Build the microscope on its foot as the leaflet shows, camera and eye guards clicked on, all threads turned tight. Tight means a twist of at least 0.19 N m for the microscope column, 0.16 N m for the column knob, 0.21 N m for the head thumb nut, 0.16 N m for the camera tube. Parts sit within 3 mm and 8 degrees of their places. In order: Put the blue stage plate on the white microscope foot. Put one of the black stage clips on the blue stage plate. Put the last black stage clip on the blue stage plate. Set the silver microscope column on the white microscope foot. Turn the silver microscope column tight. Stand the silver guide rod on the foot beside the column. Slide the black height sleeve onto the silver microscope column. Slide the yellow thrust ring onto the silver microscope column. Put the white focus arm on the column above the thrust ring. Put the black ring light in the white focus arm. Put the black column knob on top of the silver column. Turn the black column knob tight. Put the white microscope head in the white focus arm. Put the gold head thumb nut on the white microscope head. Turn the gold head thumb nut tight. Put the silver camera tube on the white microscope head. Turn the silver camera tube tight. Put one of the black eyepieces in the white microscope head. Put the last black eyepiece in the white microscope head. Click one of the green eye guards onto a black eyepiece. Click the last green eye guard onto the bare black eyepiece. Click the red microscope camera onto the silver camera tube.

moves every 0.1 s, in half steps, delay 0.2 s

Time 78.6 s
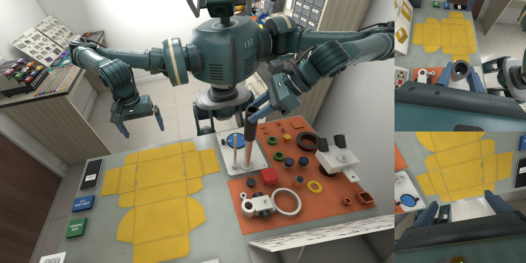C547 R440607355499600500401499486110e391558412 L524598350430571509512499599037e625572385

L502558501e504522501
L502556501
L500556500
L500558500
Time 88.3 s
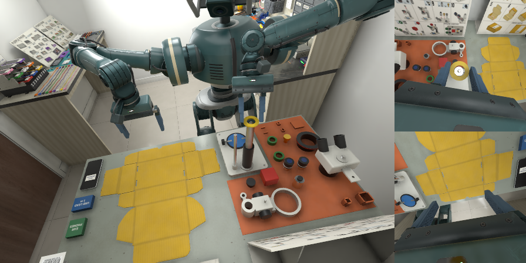C547 R440607355499600500401499486110e391558412 L526602349493580440401501513045e604541386

hold
L500506497
L500514497
L500516500
L500512500
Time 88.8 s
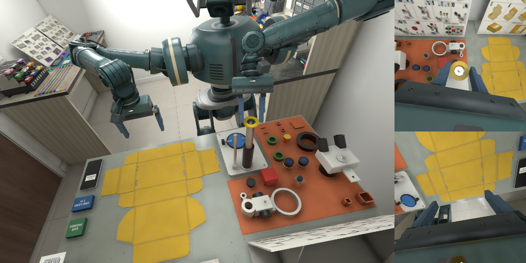C547 R440607355499600500401499486110e391558412 L526603348493580440401500513045e604541385

L500508500
hold
hold
hold
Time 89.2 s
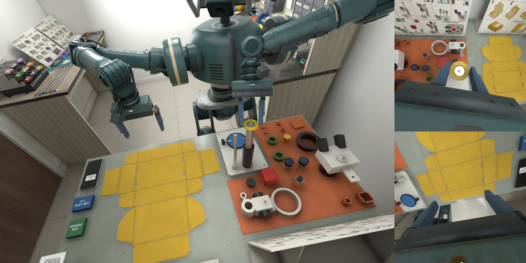C547 R440607355499600500401499486110e391558412 L526605349493580440401500513045e603542385

L500522500
L500546500
L500558500
L500560500e488522483
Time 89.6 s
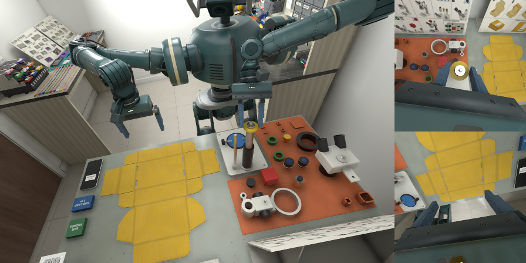C547 R440607355499600500401499486110e391558412 L526611349493580440401500513045e603544383

L500560500e485522483
L500558500
L501554498498500499490
L500546500498500499490
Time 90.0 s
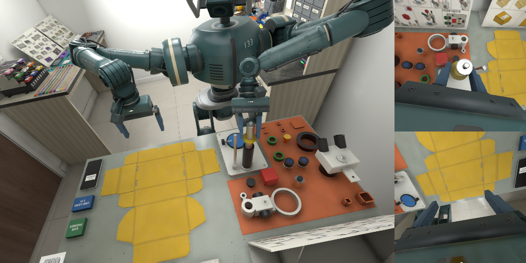C547 R440607355499600500401499486110e391558412 L526622349493580440401500513042e600550379

L500530500500500500490
L500518500
hold
hold
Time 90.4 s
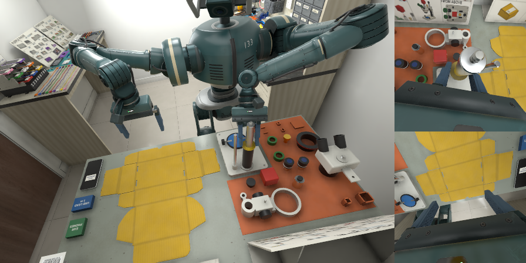C547 R440607355499600500401499486110e391558412 L526630349493579440401501513041e599554376

hold
L501504498500500500512
hold
hold
hold
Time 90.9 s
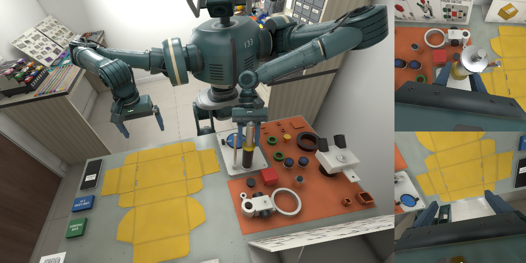C547 R440607355499600500401499486110e391558412 L526630349492579440401500513051e599555376

L499498502
hold
hold
hold
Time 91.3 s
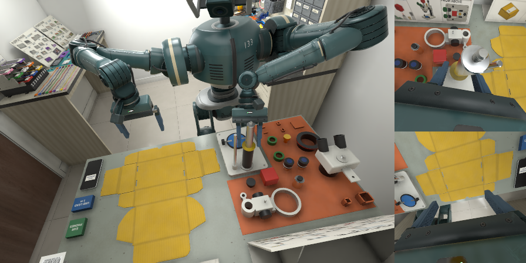C547 R440607355499600500401499486110e391558412 L526630349492579440401500513053e599555376

L502482514
L503462528
L507450533501502498500e510462523
L505440532504506495500e510454529
L502420520508516486500
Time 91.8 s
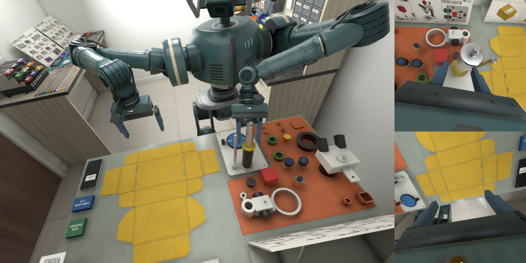C547 R440607355499600500401499486110e391558412 L527625353492579440401501513053e600550379

L502402504513526480500
L501404486518532478500
L503420467519534477513
L504450437518536478500
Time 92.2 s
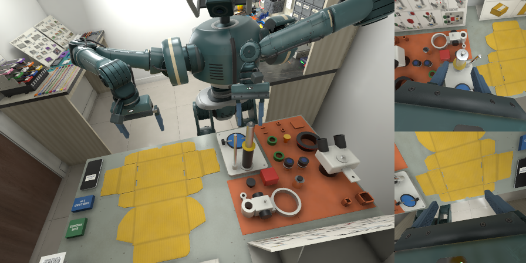C547 R440607355499600500401499486110e391558412 L527606356493584446404510528053e605541386

L506476413518536481522
L508496397518538481500
L507508393518538481519
L506526403517538483500
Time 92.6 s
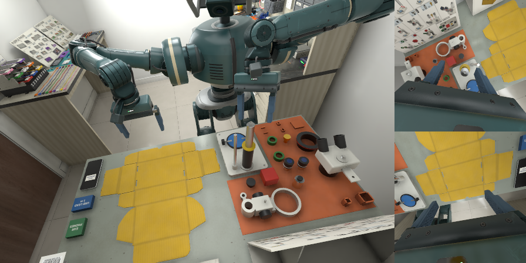C547 R440607355499600500401499486110e391558412 L528597340494592461417518554080e603545382

L505544417517538485500
L506570435517540488500
L503590451516540490500
L503606464516540490500
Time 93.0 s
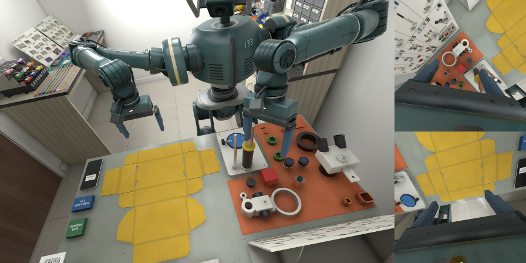C547 R440607355499600500401499486110e391558412 L530603320496597476439517577094e594556374

L503616471517542491500
L501616473516540493500
L502610476516538493500
L502588481513530493500
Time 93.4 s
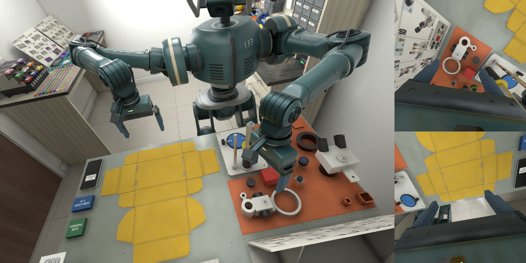C547 R440607355499600500401499486110e391558412 L530627313497600490466508594094e587571368

L503564487508522496500
L501542493504512498500
L500526497
L500512500
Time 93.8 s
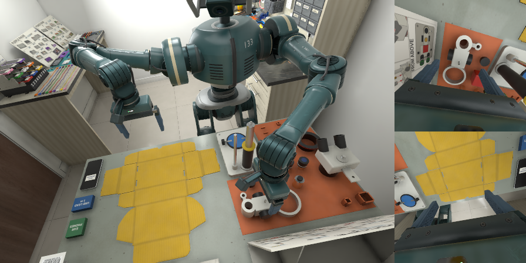C547 R440607355499600500401499486110e391558412 L531644309500600500486500599094e579581366

hold
hold
hold
L498514499
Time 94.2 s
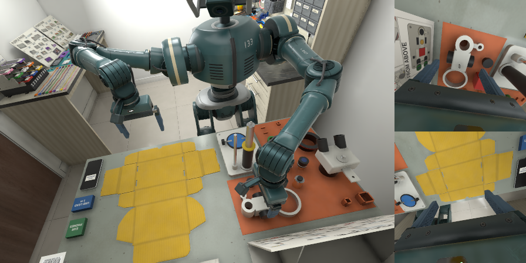C547 R440607355499600500401499486110e391558412 L531647309500600500487500599094e579582366

L498530499
L500542500
L500544500
L500544500
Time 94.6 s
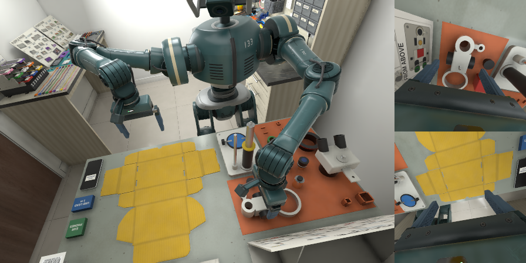C547 R440607355499600500401499486110e391558412 L531652309500600500487500599094e578585366

L500542500
L500532500
L500520500
L500510500
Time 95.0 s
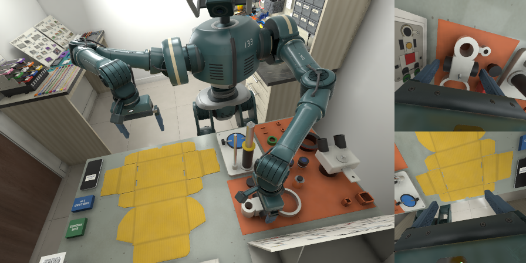C547 R440607355499600500401499486110e391558412 L531660309500600500487500599094e577590366

hold
L500500500
L500500500500500500460
L500500500500500500460
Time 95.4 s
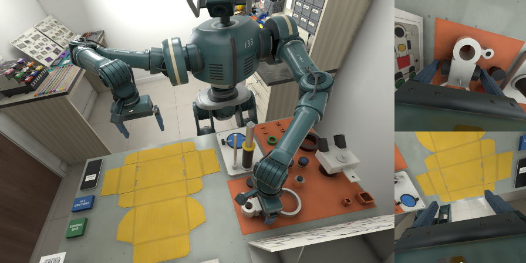C547 R440607355499600500401499486110e391558412 L530662309500600500487500599094e576590366

L500500500500500500460
L500500500500500500460
L500500500500500500490
L500500500500500500490
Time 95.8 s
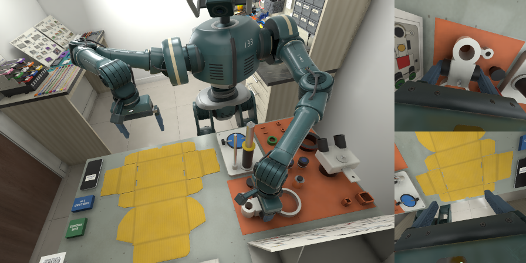C547 R440607355499600500401499486110e391558412 L530662309500600500487500599076e576590366

L500500500500500500490
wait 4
L500474500500498500500
L501446498500494500500
L500410497498482499500
L497386500500468500500
L500372500500460500500
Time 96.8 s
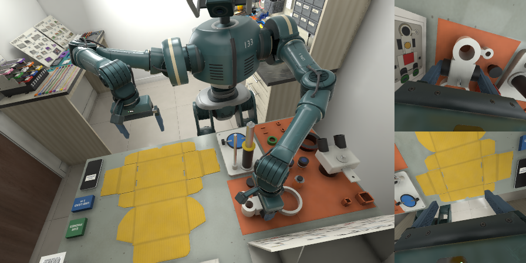C547 R440607355499600500401499486110e391558412 L531652309501600500480500598076e578585366

L500372500500456500500
L500374500500456500500e488428511
L500374500500458500500e482434513
L500374500500458500500e475442516
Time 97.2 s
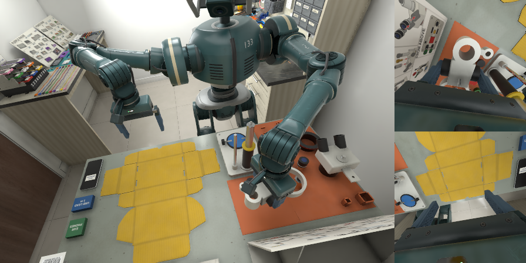C547 R440607355499600500401499486110e391558412 L531628309500600500454500589076e577570367

L499376504500458500500
L499388514500456500500
L496404530500456500500
L495428555500458500500
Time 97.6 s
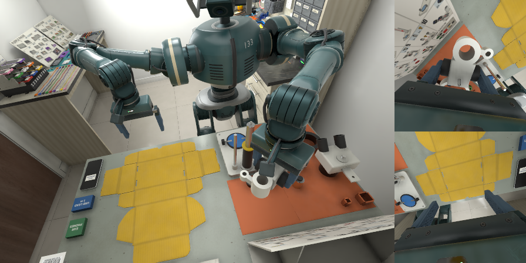C547 R440607355499600500401499486110e391558412 L531599310500600500425500566076e572558371

L492452578500458500500
L491476601500456500500
L489490616500456500500
L485498624503458500500e560464530
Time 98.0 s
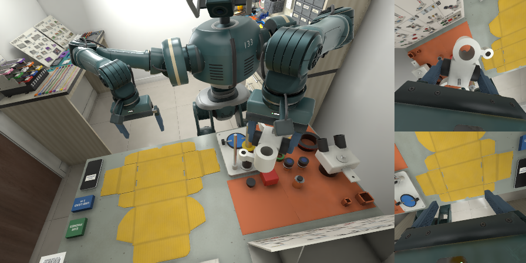C547 R440607355499600500401499486110e391558412 L529588322501600500409501541076e583548375

L485500624503458500500e545464533
L486504620502458501500e536466532
L489510607502460501500e526472528
L492528568502466501500
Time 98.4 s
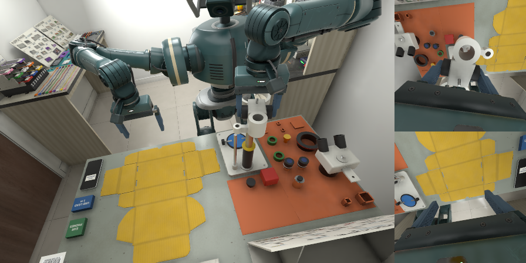C547 R440607355500600500401500486110e391558412 L526588349501600500400501510076e595541382

L496546527502476501500
L499542504503486500500
L498526499
L499510502
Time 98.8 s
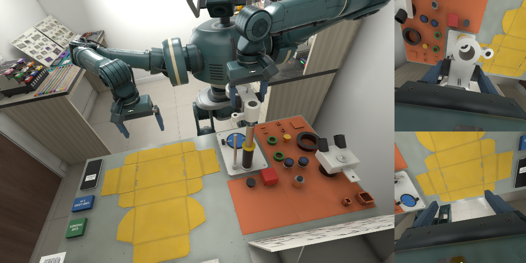C547 R440607355499600500401499486110e391558412 L525597361501600501401501486076e597540384

hold
hold
hold
L498504499
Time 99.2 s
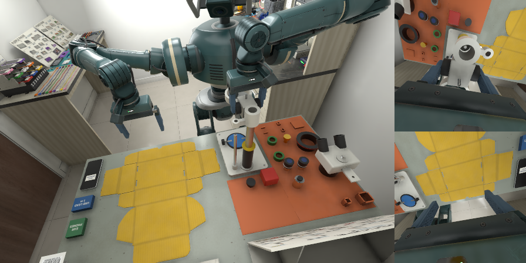C547 R440607355499600500401499486110e391558412 L525598361501600501401501486076e597541383

L497510500
L499512502
L500508500
L500504500
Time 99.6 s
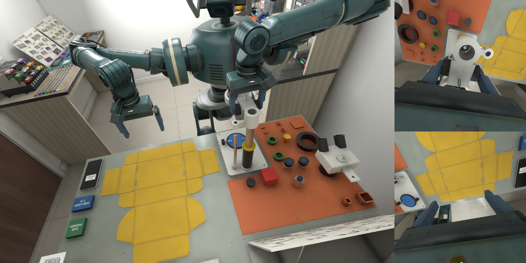C547 R440607355499600500401499486110e391558412 L525601361501600501401501486076e597541383

hold
hold
hold
L500512500
L500528500
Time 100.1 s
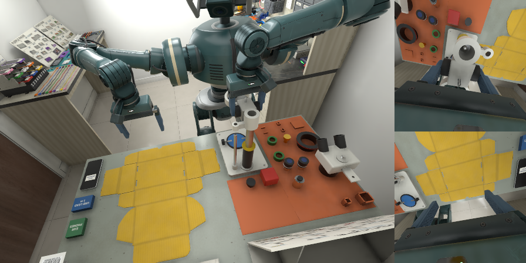C547 R440607355499600500401499486110e391558412 L525601361501600501401501486076e597542382

L500530500
L500522500
L500516500
L500512500
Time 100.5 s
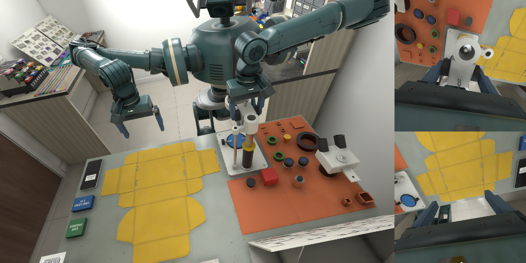C547 R440607355499600500401499486110e391558412 L525607361501600501401501486076e597544381

hold
L500498500
hold
hold
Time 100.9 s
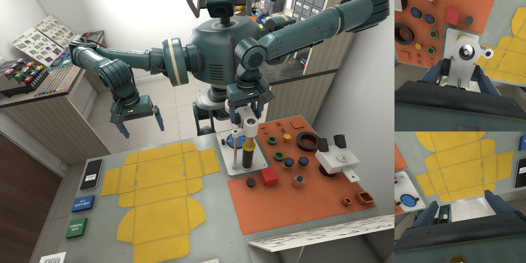C547 R440607355499600500401499486110e391558412 L525610361501600501401501486076e597545380

L500518500
L500538500
L500550500
L500550500
L500544500
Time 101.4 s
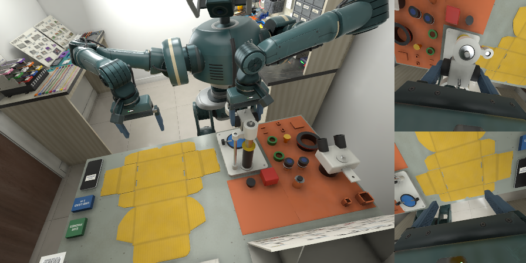C547 R440607355499600500401499486110e391558412 L525615361501600501401501486076e597548379

L500534500
L500522500
L500512500
hold
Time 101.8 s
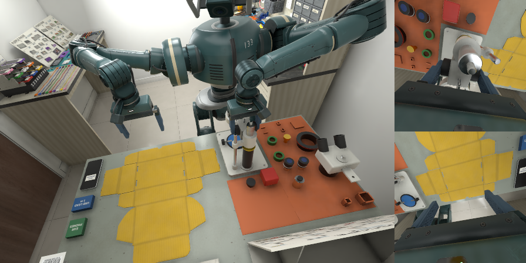C547 R440607355499600500401499486110e391558412 L525625362501600501401501486076e596551377

hold
hold
L500502500500500500510
L500502500500500500507
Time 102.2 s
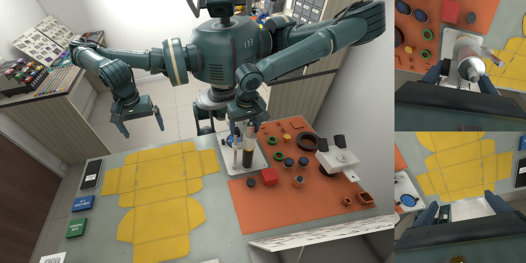C547 R440607355499600500401499486110e391558412 L525626362500600501401501486076e596552376

hold
hold
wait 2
L500476500
L500452500
